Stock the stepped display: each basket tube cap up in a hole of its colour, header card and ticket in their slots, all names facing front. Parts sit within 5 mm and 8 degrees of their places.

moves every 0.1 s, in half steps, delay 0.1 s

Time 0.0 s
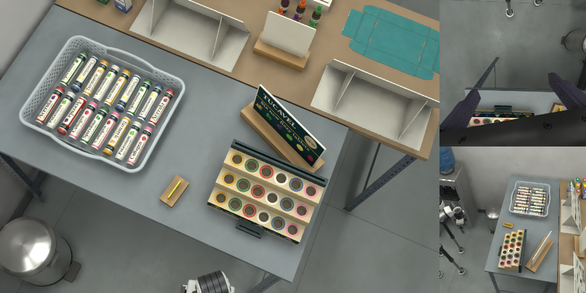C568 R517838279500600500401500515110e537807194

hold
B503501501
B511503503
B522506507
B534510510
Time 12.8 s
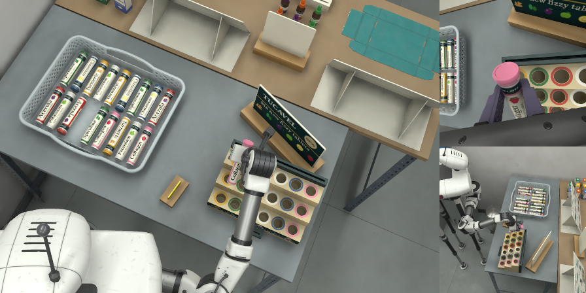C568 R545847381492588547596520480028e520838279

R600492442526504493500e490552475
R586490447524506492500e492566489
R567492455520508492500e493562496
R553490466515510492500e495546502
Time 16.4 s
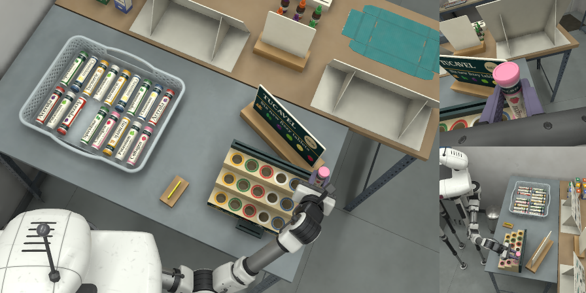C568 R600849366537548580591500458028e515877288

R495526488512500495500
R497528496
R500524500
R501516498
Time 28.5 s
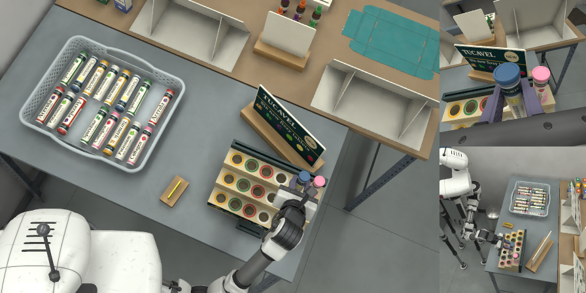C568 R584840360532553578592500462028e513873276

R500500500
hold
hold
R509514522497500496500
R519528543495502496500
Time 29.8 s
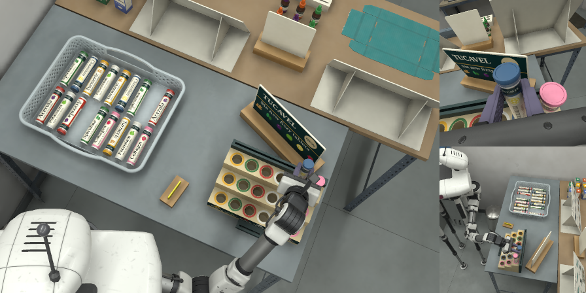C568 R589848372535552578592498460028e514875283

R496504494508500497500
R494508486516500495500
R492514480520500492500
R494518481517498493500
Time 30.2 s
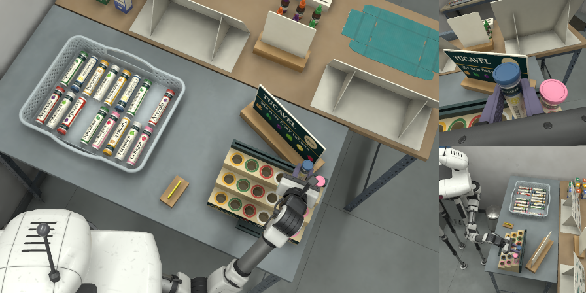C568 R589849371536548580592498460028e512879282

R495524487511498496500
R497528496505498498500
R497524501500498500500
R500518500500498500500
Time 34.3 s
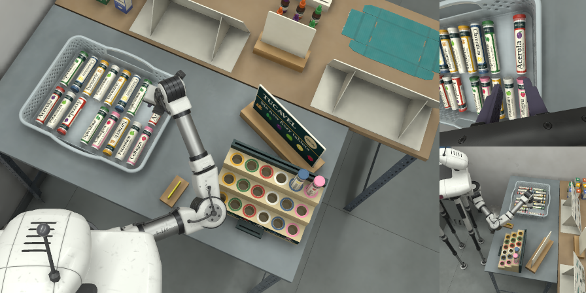C568 R473872432476595520592529473034e516854343

R420532577481500493500
R422532577481502493500e426482602
R422534577482504491500e414488598
R425536577483506489500e404484596
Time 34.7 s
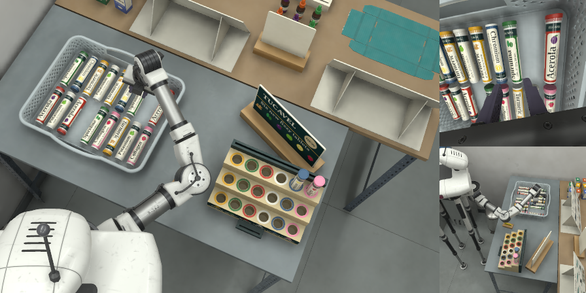C568 R457878447480598506593521470034e503849364

R424534578483506489500
R425534579484508488500
R426532577486510487500
R436528567489510486500
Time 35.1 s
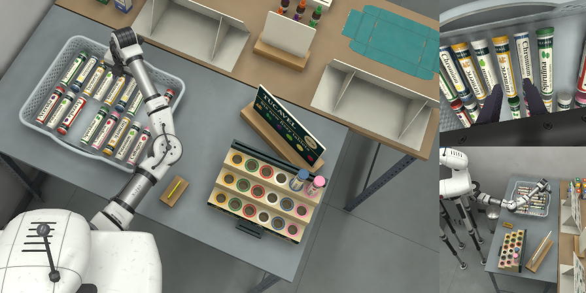C568 R442885463487599494593510464034e481845384

R451522554491508487500
R473512531
R492506512
hold
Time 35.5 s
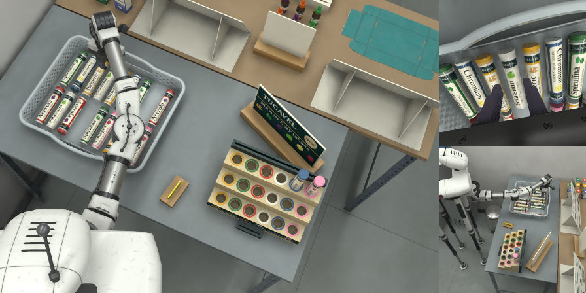C568 R431890474494599487591500458034e457841394

hold
hold
hold
R500524500500498500500
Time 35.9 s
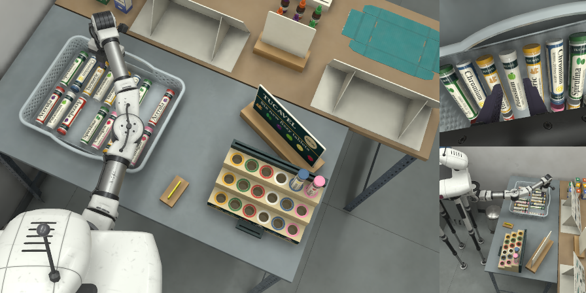C568 R431890474494599488591500458034e457841394

R500548500
R500560500
R500554500
R500546500
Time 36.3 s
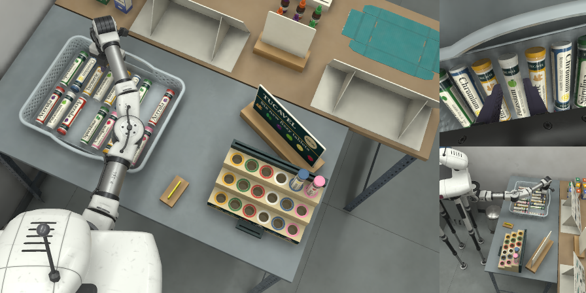C568 R431898474494599487591500459034e457845394

R500542500
R500526500
hold
hold
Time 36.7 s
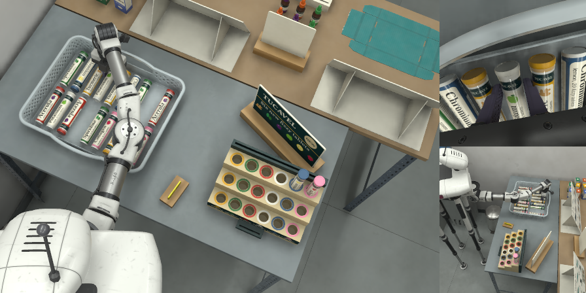C568 R431906474494599487591500459034e457849394

hold
R500500500500500500466
hold
hold
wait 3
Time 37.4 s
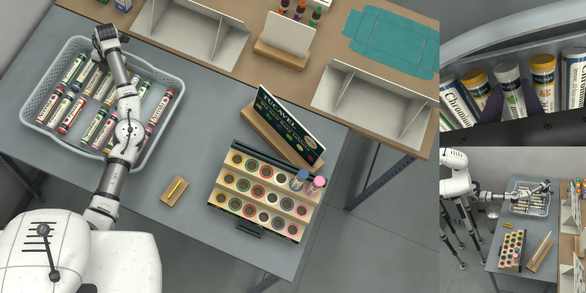C568 R431906474494599488591500459028e457849394

R500494500
R500466500
R503434499
R511412496503498508500
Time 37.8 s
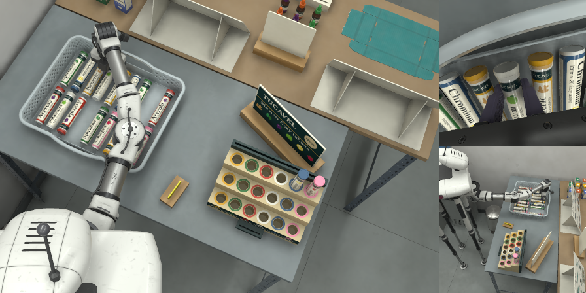C568 R431902474494599488591500459028e458848394

R521406488505498516500
R537414478510496525500
R550422467514492531500
R558430459517490533500
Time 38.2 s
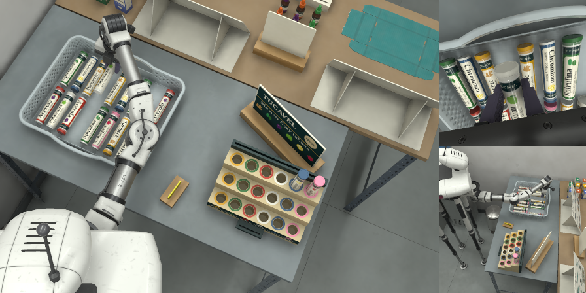C568 R436884471483598493591513462028e468842391

R560432451519488534500e607526437
R562434446523486531500
R565434440526486528500
R568436438527486527500
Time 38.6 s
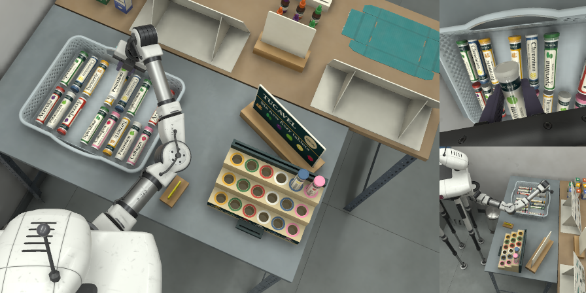C568 R449870461462592506589538474028e490846377

R570442434528486525500
R570446434530486521500
R571448432530488517500
R575450430529490514500
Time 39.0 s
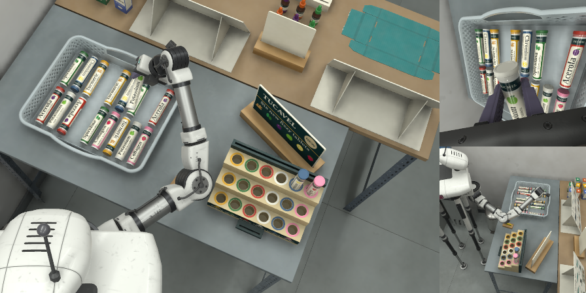C568 R463858448448583520583555492028e506852360

R577454429529492514500
R579458430530494512500
R579462430529496510500
R580464428528498507500
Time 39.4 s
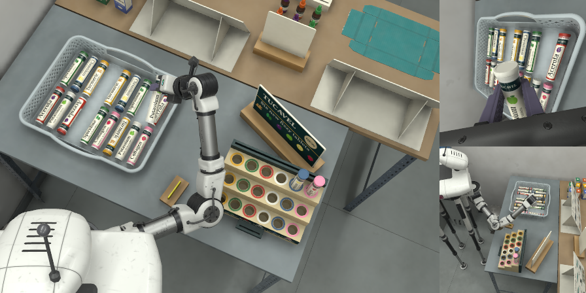C568 R478849433440572534578561508028e515860343

R582466429528500507500
R583468427529502505500e508540430
R584472428528504502500
R584474428527508500500
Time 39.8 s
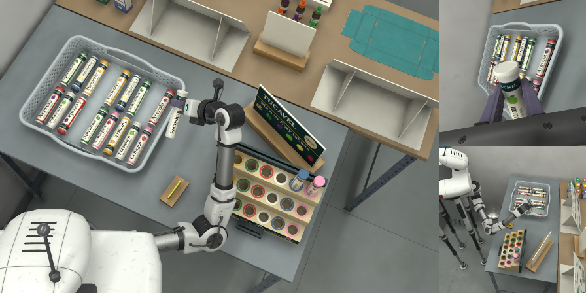C568 R495842418438562549576561520028e518867327

R584476428526510497500
R585478426526512497500
R585482426525514494500
R588486425524518492500
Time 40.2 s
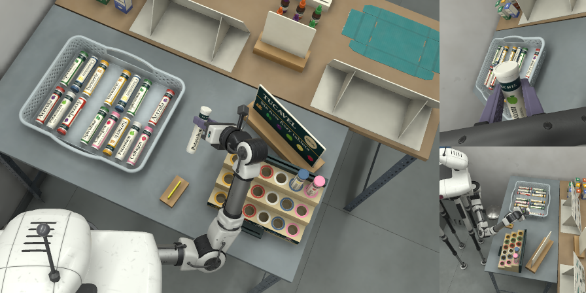C568 R512837403443552564579555525028e518873313

R588488425523520489500
R588490425524522487500
R590492426522526486500
R586496429520530483500
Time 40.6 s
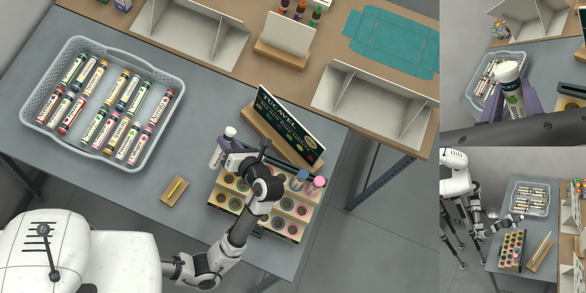C568 R530835387458544579587544522028e516879300

R583500431518532482500
R576502437516532481500
R573504442512532479500
R566506448511532478500
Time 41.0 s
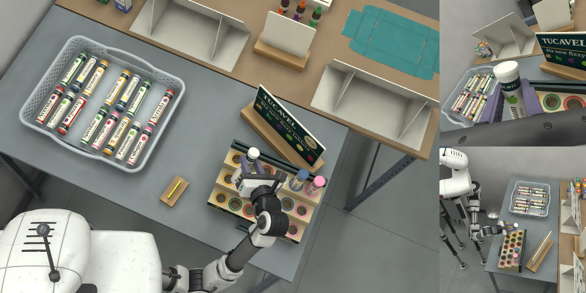C568 R546835373482537591595531506028e511884290

R561508452508534479500
R557510457506534478500
R553510459504534478500
R549510464504534478500
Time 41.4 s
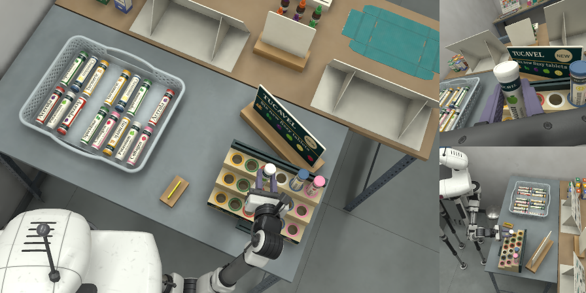C568 R559837363510533594597516484028e506890284

R544510468502534479500
R537510474501528480500
R528508480501522485500e482526509
R515504487500514491500e490520515
